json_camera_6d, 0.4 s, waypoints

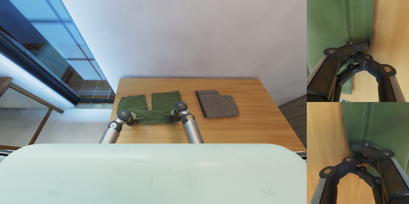R 165 144 813, 0 48 88, -14 -87 47, 0, tips 0 -2 142, 23 -4 142, 0 12 148, -23 -12 140. L -156 151 809, 4 30 95, -11 95 -30, 0, tips 0 2 143, 23 7 141, 0 -11 150, -23 9 140. Base. Head 0 60. Camera 798, 0 -50 -87
{"right": {"position": [0.165, 0.144, 0.813], "rotation": [-0.989, 0.129, -0.065, -0.145, -0.868, 0.475], "gripper": 0.000, "thumb": [0.000, -0.002, 0.142], "index": [0.023, -0.004, 0.142], "middle": [0.000, 0.012, 0.148], "ring": [-0.023, -0.012, 0.140]}, "left": {"position": [-0.156, 0.151, 0.809], "rotation": [0.993, 0.093, -0.066, -0.108, 0.949, -0.295], "gripper": 0.000, "thumb": [0.000, 0.002, 0.143], "index": [0.023, 0.007, 0.141], "middle": [0.000, -0.011, 0.150], "ring": [-0.023, 0.009, 0.140]}, "base": [0.000, 0.000, 0.000], "head": [0.000, 1.048]}

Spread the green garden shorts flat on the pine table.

{"right": {"position": [0.167, 0.124, 0.791], "rotation": [-0.992, 0.118, -0.052, -0.129, -0.931, 0.341], "gripper": 0.000, "thumb": [0.000, 0.018, 0.130], "index": [0.023, -0.008, 0.140], "middle": [0.000, -0.009, 0.140], "ring": [-0.023, -0.013, 0.140]}, "left": {"position": [-0.157, 0.130, 0.785], "rotation": [0.993, 0.093, -0.066, -0.109, 0.949, -0.296], "gripper": 0.000, "thumb": [0.000, -0.019, 0.130], "index": [0.023, 0.011, 0.139], "middle": [0.000, 0.013, 0.138], "ring": [-0.023, 0.010, 0.139]}, "base": [0.000, 0.000, 0.000], "head": [0.000, 1.045]}
